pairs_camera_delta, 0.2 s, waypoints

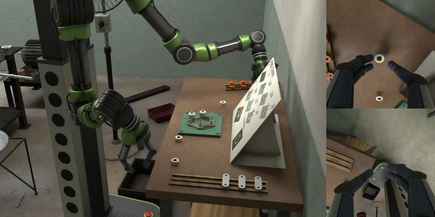R -80 180 1278, 3 90 44, -94 17 -29, 33, tips 0 -26 145, 12 24 146, -12 24 146. L 446 -84 1878, 3 90 44, 16 43 -89, 31, tips 0 25 145, 12 -24 147, -12 -23 146. Base. Camera 820, -3 -90 -44

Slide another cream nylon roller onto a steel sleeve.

R: position x=+0 y=+1 z=+0 rotation rx=+0.1 ry=+0.0 rz=+0.0 grip=-1 thumb thumb_x=+0 thumb_y=+1 thumb_z=+0 index index_x=+0 index_y=+0 index_z=+0 middle middle_x=+0 middle_y=+0 middle_z=+0 | L: position x=-2 y=+29 z=+15 rotation rx=+0.1 ry=-0.2 rz=+0.1 grip=-1 thumb thumb_x=+0 thumb_y=+0 thumb_z=+0 index index_x=+0 index_y=+0 index_z=+0 middle middle_x=+0 middle_y=+0 middle_z=+0 | base forward=+0 left=+0 turn_left=+0.0
